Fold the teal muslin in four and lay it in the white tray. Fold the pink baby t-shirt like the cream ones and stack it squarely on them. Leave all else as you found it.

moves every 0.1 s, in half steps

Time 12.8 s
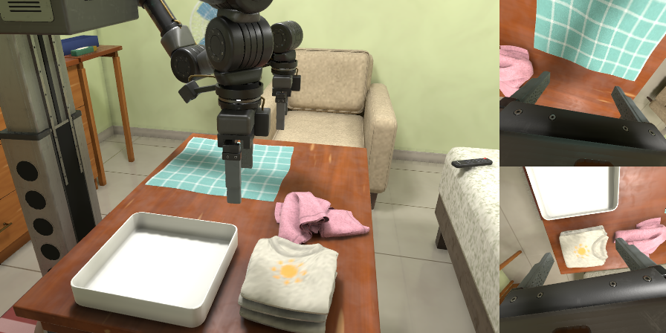C526 R499575388500600500515500599110e450483362 L525588498500600500515500599110e462558537

R500502500 L500502500
L503500501
L509496500502502495500
L522486499503504485500
L535474497505508475500
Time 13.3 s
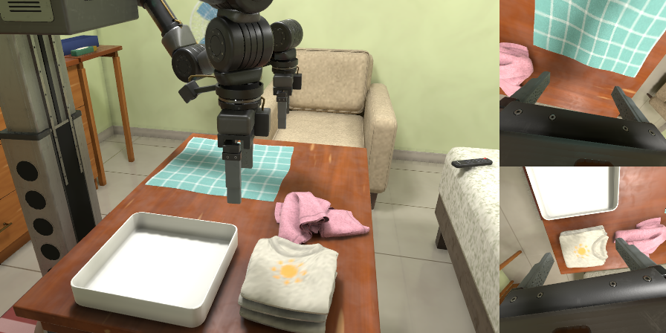C526 R499576387500600500515500599110e450483362 L527586498505600501516498599110e463557538

L546460496507512467500
L553450490508518460500
L556438482508522451500
L551432473508528446500
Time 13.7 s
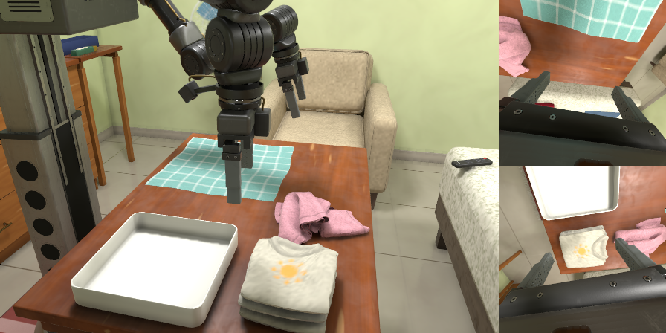C526 R499576387500600500515500599110e450483362 L538576495533594505526486596110e469555544

L542428464509534443500
L526434455509542443500
L504444448509548448500
L480462445509556452500
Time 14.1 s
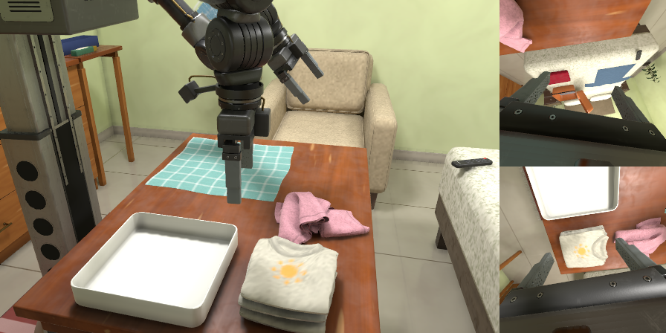C526 R499576387500600500515500599110e450483362 L543561486568573495543466584110e479550557

L456488451512560462500e539464561
L433518463515564472500e538460564
L414550487518566483500e533458571
L397580514525564496500e527462576
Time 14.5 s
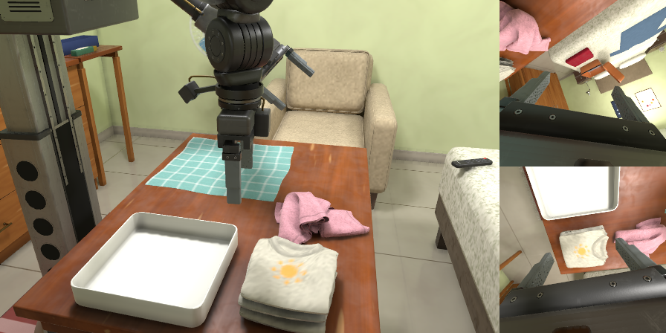C526 R499576387500600500515500599110e450483362 L533562479576559472562448559110e488540572

L385604547529560507500e516462577
L378618581532556517500e509462581
L374626617536548526500e506460580
L376620647540540533500e506454576
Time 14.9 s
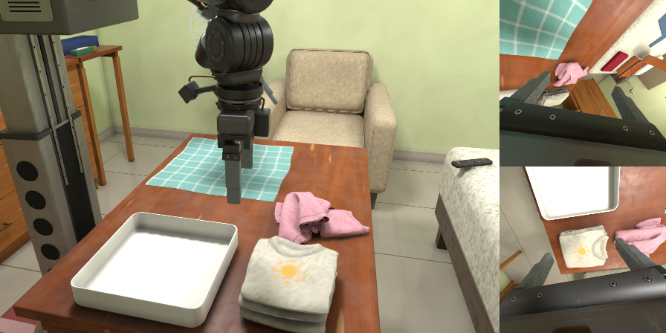C526 R499576387500600500515500599110e450483362 L505586495553573458583446511110e492530589

L380606667540530538500e506448571
L383588677541522539500e505446565
L391566678540516538500e502446555
L400544666537510535500e500452547
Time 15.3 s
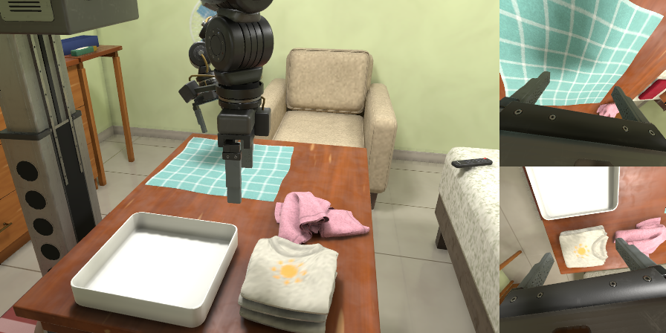C526 R499575388500600500515500599110e450482362 L483602526528592472593467486110e491521604

L409528652535506531500e501458540
L421514632531504529500e501462531
L437506603524502524500e501466522
L453502577518500517500
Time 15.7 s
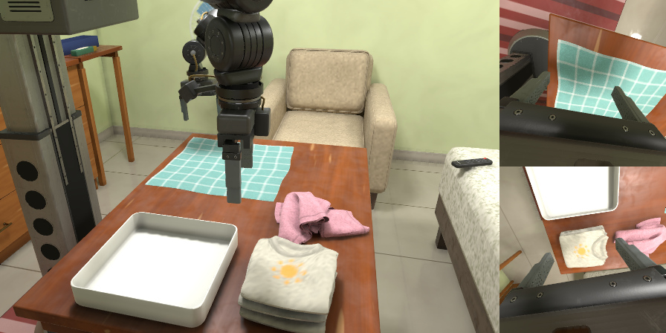C526 R499575388500600500515500599110e450483362 L463606558505600494597494476110e489515613

L472502549513500511500
L487502523
hold
hold
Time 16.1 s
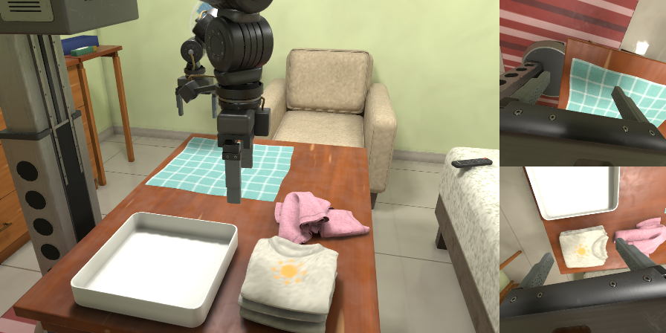C526 R499575388500600500515500599110e450483362 L459606565500600500597500476110e489514615

hold
hold
hold
L502506499
hold
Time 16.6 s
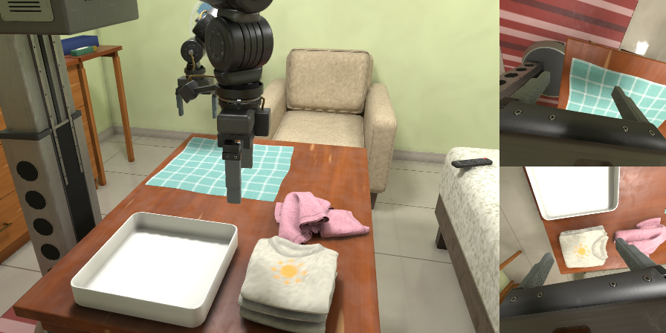C526 R499575388500600500515500599110e450483362 L459606564500600500597500476110e489514614

L500504500
hold
hold
R491504514500494500500
R481508528500486500493
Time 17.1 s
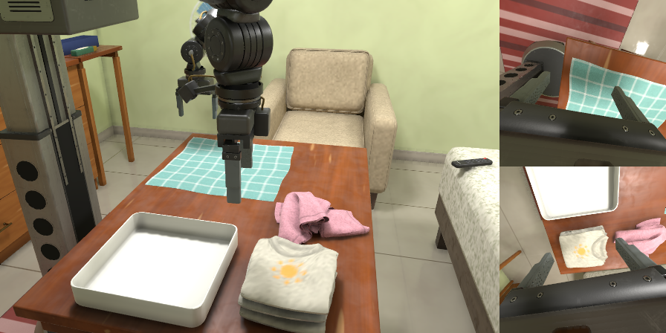C526 R499576388500600500514500599110e450483362 L459607564500600500597500476110e489514614

R471512543500480500500
R466514554500476500487
R459514563500472500500
R455516569500468500495
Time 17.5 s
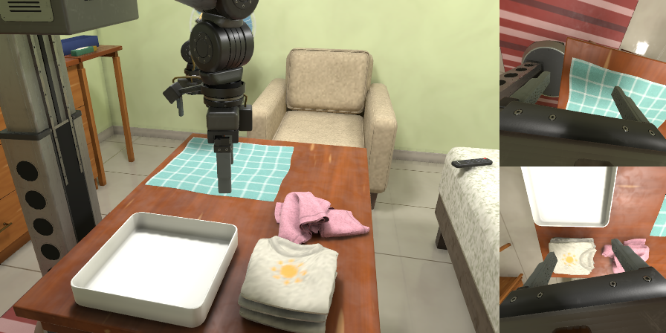C526 R491578399500600500496500600097e451484363 L459607564500600500597500476110e489514614

R453518573500466500500
R453518573500466500494e524504519
R453516573501466502500e528502523
R452518571501466502494e531508529
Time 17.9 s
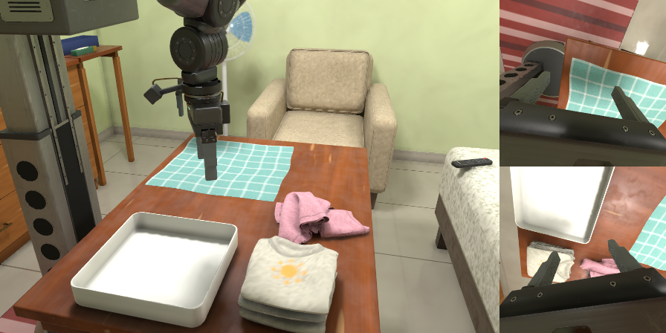C526 R481581415500600500472500596086e456487367 L459607564500600500597500476110e489514614

R452518571500466500500e535510531
R453518573500466500494
R453518573501466502500
R453518573501466502495
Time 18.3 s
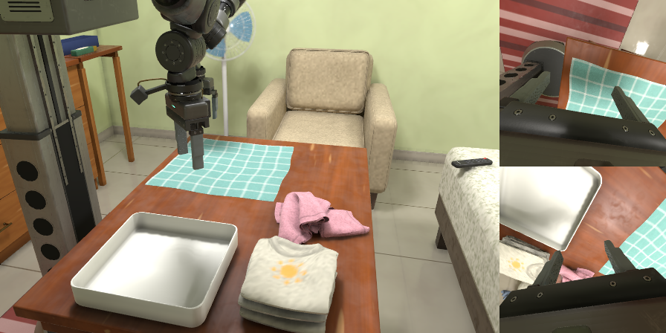C526 R471584430500600500449500586074e464491376 L459607564500600500597500476110e489514614

R454520572500468500500
R453520573500468500494e553514578
R453520573500466500500e553512587
R453520573500466500494e550516594
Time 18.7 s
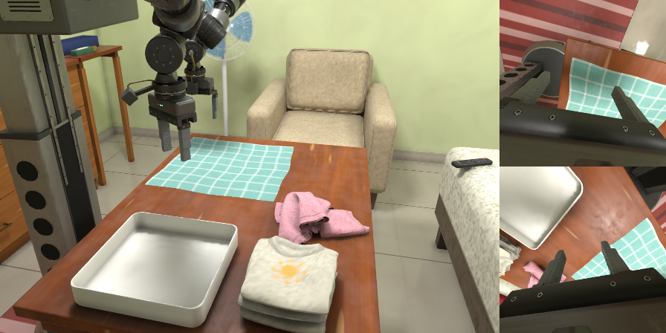C526 R461588445500600499430501571063e475496392 L459607564500600500597500476110e489514614

R452524575501466502500e550508607
R452526575501466502494e546506616
R453526574500466500500
R453528574500468500493
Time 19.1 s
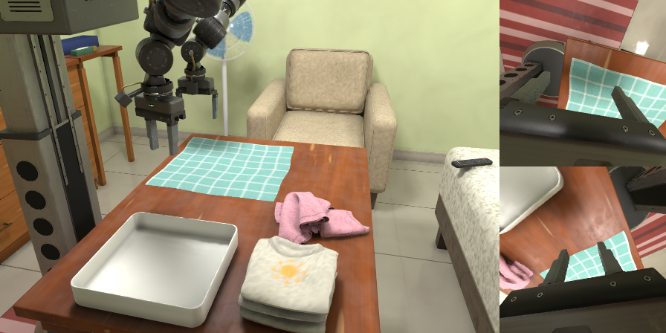C526 R451593461500600500414500551051e483501415 L460607564500600500597500476110e489514614

R453538577500468500500
R456544575500470500495
R462550570500474500500
R472552558502480499497
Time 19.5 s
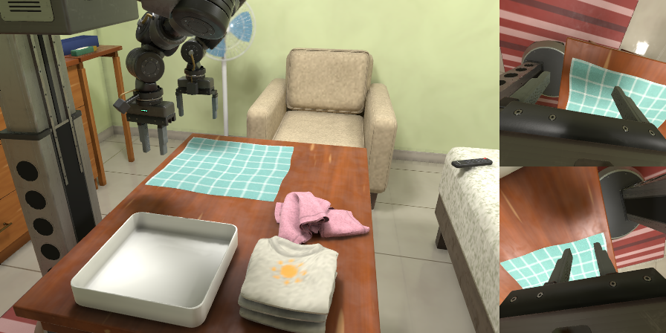C526 R442601476500600499405500532039e483513437 L459607564500600500597500476110e489514614

R479548545502486499500
R486538533500490500500
R491522518500494500500
hold
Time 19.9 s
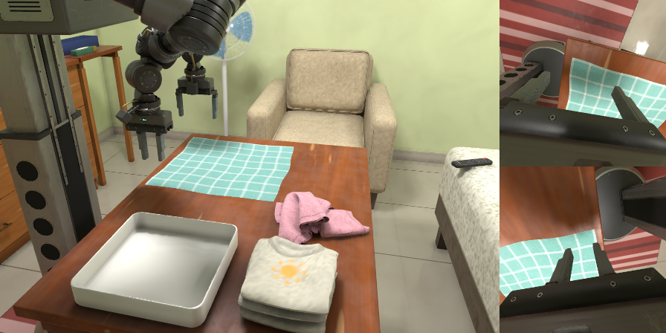C526 R439609484500600500403500524036e480520445 L459607564500600500597500476110e489514614

hold
hold
hold
hold
R501504497
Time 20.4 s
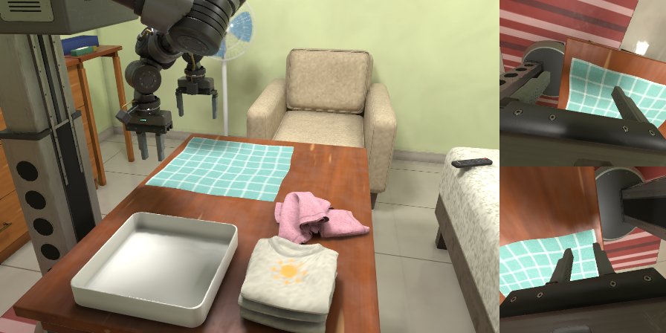C526 R439609484500600500403500524036e480521445 L459607564500600500597500476110e489514614

hold
hold
hold
R499510503 L499512503500500500487
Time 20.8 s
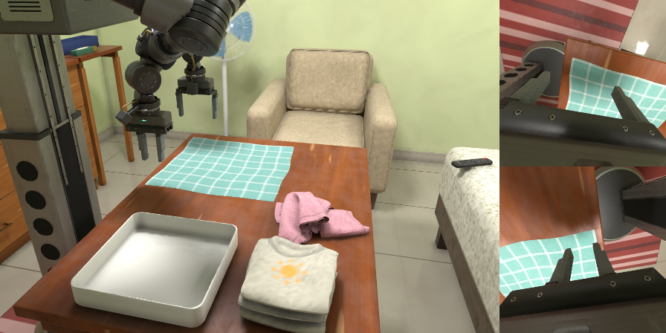C526 R439609484500600500403500524036e480521444 L459607564500600500597500476110e489514614

R499520503501502502497 L497522504500502500460
R498530505 L497536504500502500462
R498538505500502500500 L495546503500502500460
R497542506500502500500 L495552503500502500466
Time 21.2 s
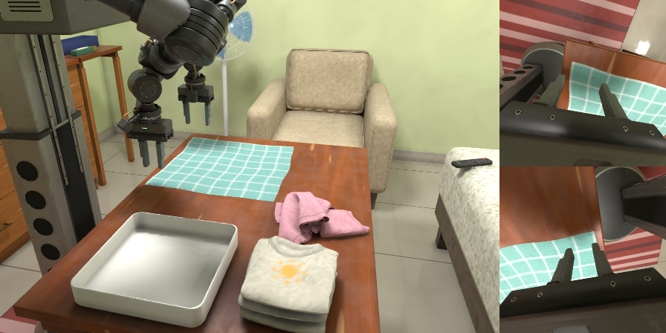C526 R438615484500600500403500525033e478525443 L459613565500600500597500475061e486518616

R498544508500504500500 L496552505500502500471
R498546505e490520498 L497550504500502500500
R499546503 L496548502
R500538500 L497540499
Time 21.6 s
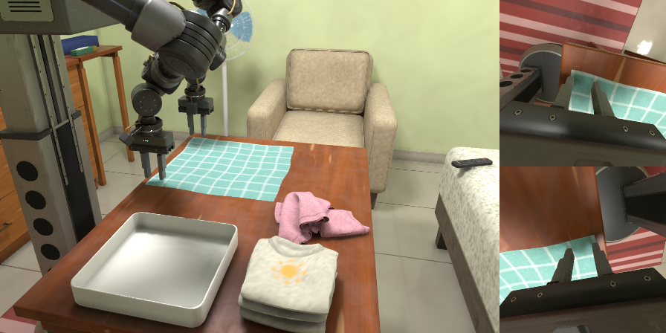C526 R438625486500600500404500526033e475531443 L458625566500600501597500474032e481525617

R500528500e490520485 L500528500
R500516500 L500516500
hold
hold
hold
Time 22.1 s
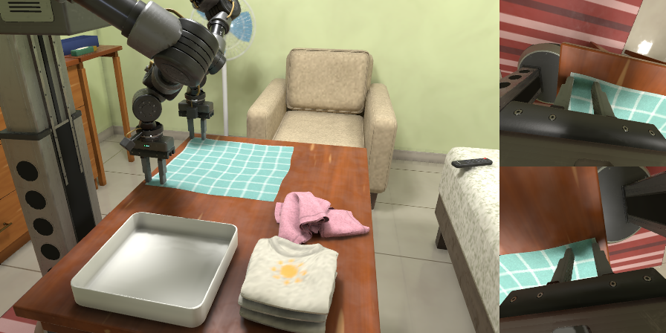C526 R438627486500600500404500526033e473534441 L458627566500600500597500474032e480527617

hold
hold
R500504500 L500504500
R500506500 L500506500
R500508500 L500508500
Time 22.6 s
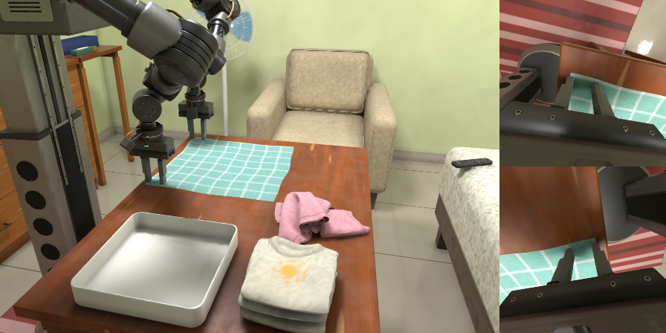C526 R438627486500600500404500526033e473534441 L458627566500600500597500474032e480527617

R500508500
R499510498500500500497 L500508500
hold
R500508500
hold
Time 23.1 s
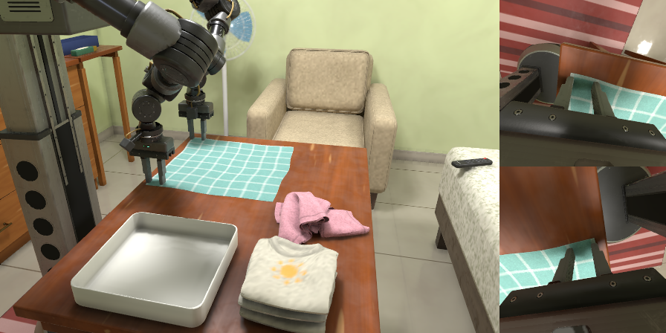C526 R438628486500600500404500526030e472535441 L458627566500600500597500474032e480527617

R502506499
L500506500
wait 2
R502506499500500500503
hold
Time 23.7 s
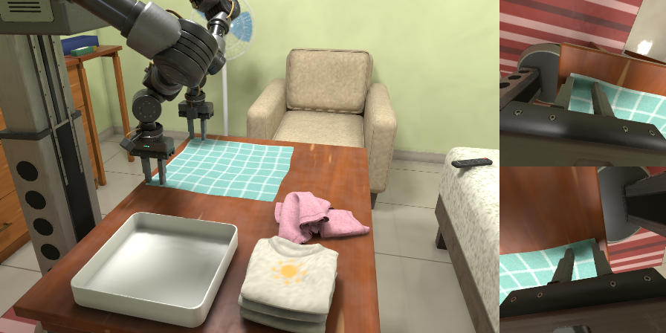C526 R438627486500600500404500526033e472535441 L458627566500600500597500474032e480527617

hold
R502506499500500500494 L500506500500502500495
R502508499 L502506499
R504508498500500500490 L504508498500500500490
R505508497 L506508499
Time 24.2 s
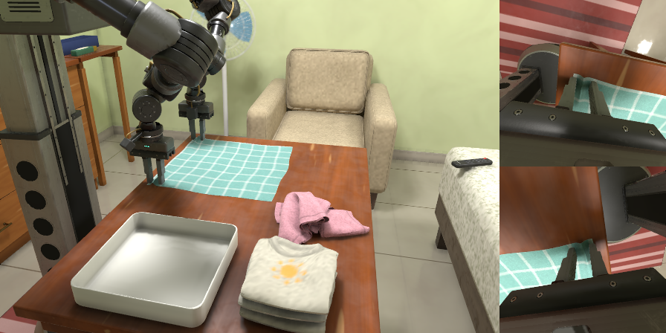C526 R438628486500600500403500526023e473535441 L458627566500600500596500473023e480527617

R507506496500500500495 L506506499500500500495
R507508496 L508506498
R507508496500500500495 L506506499500500500496
R507508496 L506508499
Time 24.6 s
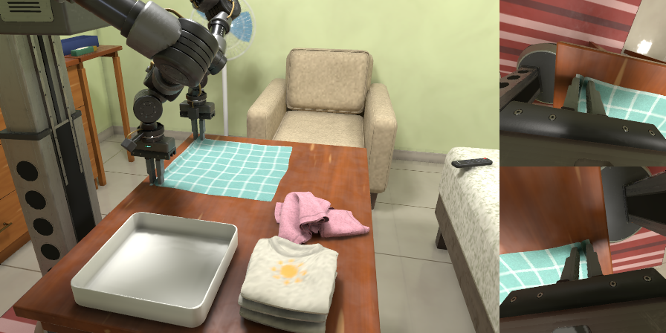C526 R439628486500600500403500526013e473534440 L459627565500600500596500473014e480527617

R507508496500500500493 L506508499500500500493
R507506496500500500493 L506506499500500500493
R507508496 L507506501
R508508498500502500495 L507508501500500500495
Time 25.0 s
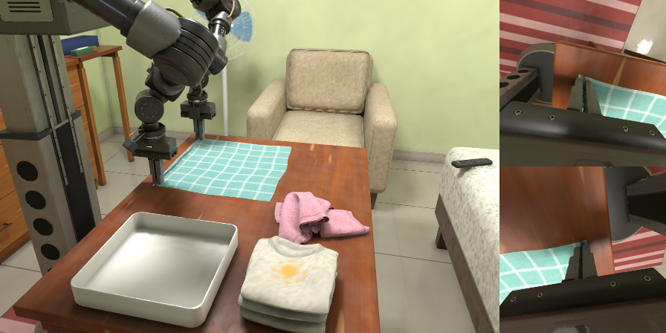C526 R440627485500600500403500526003e473534439 L460627565500600500596500473004e481527616

R508508498 L506508499
R507508496500500500500 L506508499
R507508496 L509508500
hold
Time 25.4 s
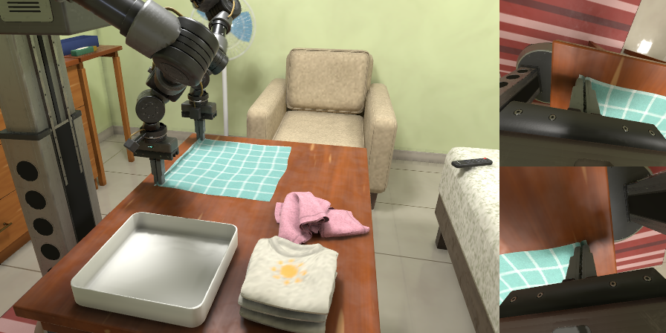C526 R441628485500600500404500526002e473534438 L461627565500600500596500473002e481526616

hold
L503506501
hold
R504506498
L503508501
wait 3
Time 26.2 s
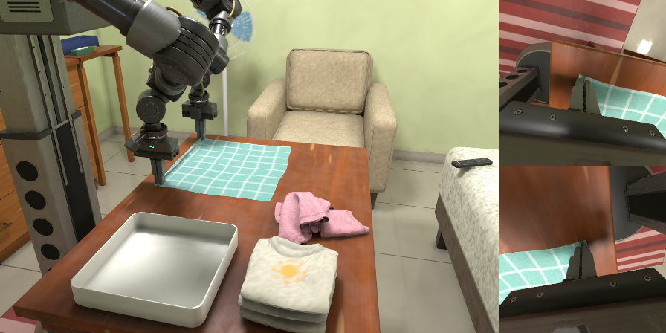C526 R441627485500600500404500526002e473533438 L461627565500600500596500473002e481526616

R504500498 L504500500
R505490497 L506490499
R510478497 L509480500
R512472496 L512472498
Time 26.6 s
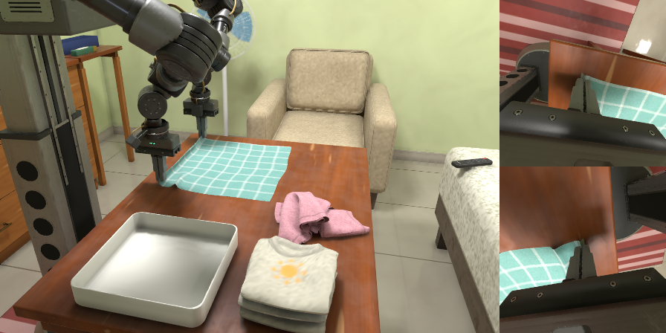C526 R443624484500600501404500527002e474532438 L463624564500600500596500473002e482525616

R518470495 L518468495
R523468492 L524468494
R529468491 L528468492
R529470491 L529470491
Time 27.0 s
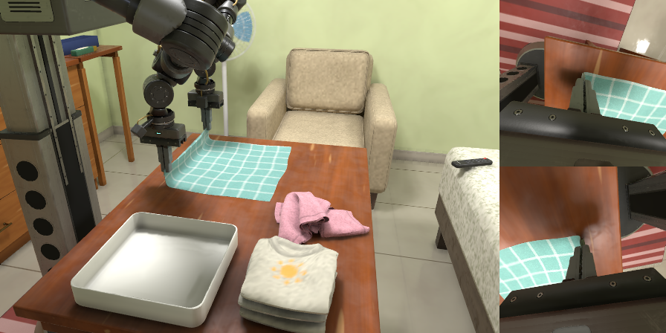C526 R448617483500600501404500527002e478525436 L468617563500600500596500473002e485520616

R529470491498500501500 L529470491
R530470493 L529470491
R529472491 L532472492
R531472490 L532472492
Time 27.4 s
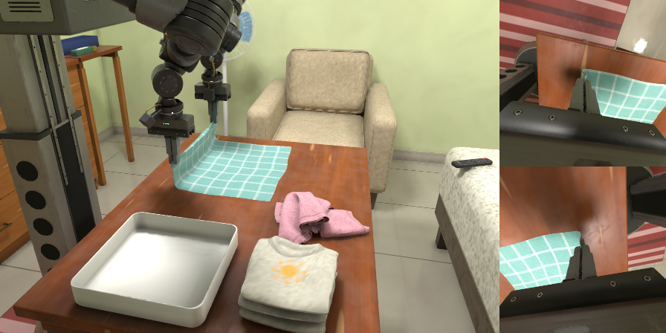C526 R454610481500600500404500527002e481519433 L474610561500600500596500473002e489514614

R533472489e517454484 L531472490e521462489
R533474489 L531474490
R534474491501500502500 L534474491501500502500
R534474491 L534474491
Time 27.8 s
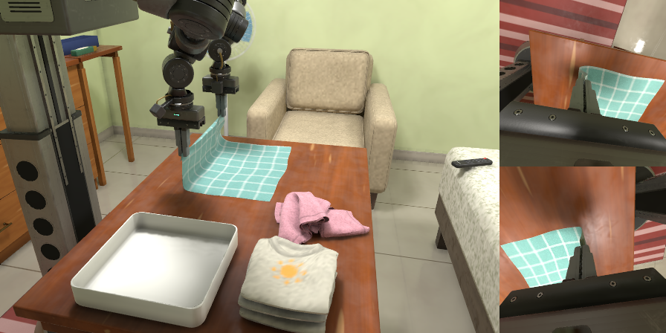C526 R461604479499600500404499526002e483511429 L481604559499600500596501474002e492508612

R534474491 L534474491501500502500
R534474491501500502500 L535474488501500502500
R536478490 L536478490
R537482489500500504500 L537482489502500504500
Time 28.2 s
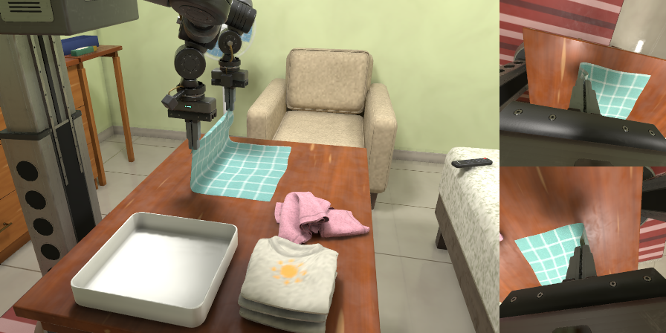C526 R468598477498600501404498526002e485505425 L488598557498600501596502473002e495502611

R537488489 L539488488500500504500
R541496487502500504500 L539496488500500504500
R541506487502500504500 L540504490502500504500
R539514488502500504500 L541512487502500504500
